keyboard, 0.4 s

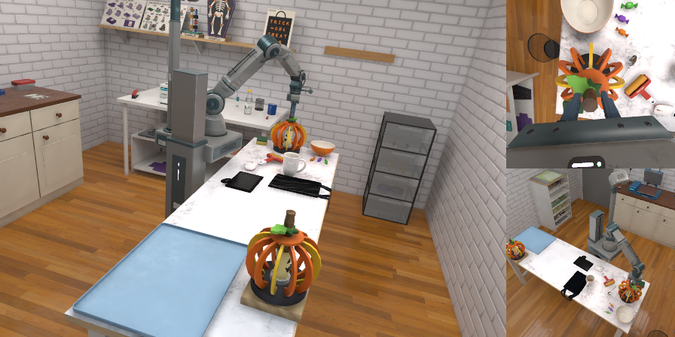R 289 505 2139, 1 100 0, -1 0 -100, 38. Base. Camera 738, 4 38 92, 99 -11 0

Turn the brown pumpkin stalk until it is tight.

> a1 x38
